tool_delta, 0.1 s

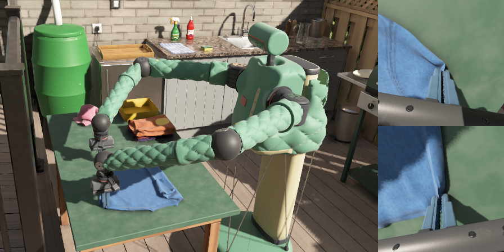R -369 1040 1692, 0 100 0, -91 -1 -41, 5. L -285 1039 1343, -1 100 0, -91 -1 -41, 3. Base. Camera 1856, 3 44 90, 100 -7 0

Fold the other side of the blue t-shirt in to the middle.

R500497494496500500501 L500494477497501501498 B500500500
